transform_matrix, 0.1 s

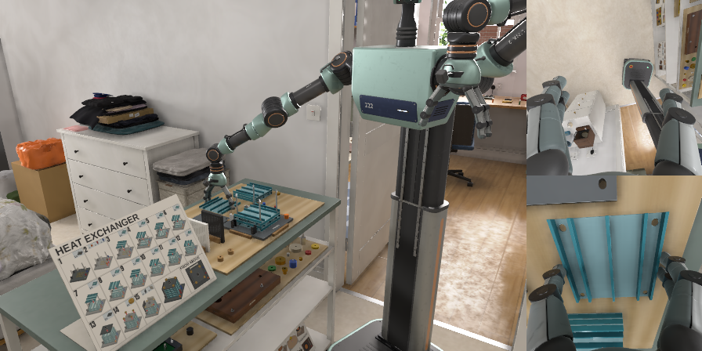R 425 -641 24, 0 0 -100, 33 -94 0, 126, tips 0 -77 144, 12 68 146, -12 68 146. L 365 370 535, 0 0 -100, 0 -100 0, 126, tips 0 75 145, 12 -74 147, -12 -74 147. Base. Camera 1257 876 759, -55 -77 -33, -81 59 -3
right matrix: 0.944 0.330 0.000 0.425 0.330 -0.944 0.000 -0.641 0.000 0.000 -1.000 0.024; gripper: 0.126; thumb: 0.000 -0.077 0.144; index: 0.012 0.068 0.146; middle: -0.012 0.068 0.146
left matrix: 1.000 0.000 -0.002 0.365 0.000 -1.000 -0.001 0.370 -0.002 0.001 -1.000 0.535; gripper: 0.126; thumb: 0.000 0.075 0.145; index: 0.012 -0.074 0.147; middle: -0.012 -0.074 0.147
base: 0.000 0.000 0.000

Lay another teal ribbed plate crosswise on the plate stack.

right matrix: 0.944 0.330 0.000 0.425 0.330 -0.944 0.000 -0.642 0.000 0.000 -1.000 0.025; gripper: 0.112; thumb: 0.000 -0.058 0.150; index: 0.012 0.051 0.150; middle: -0.012 0.051 0.150
left matrix: 1.000 0.000 -0.001 0.365 0.000 -1.000 -0.001 0.369 -0.001 0.001 -1.000 0.535
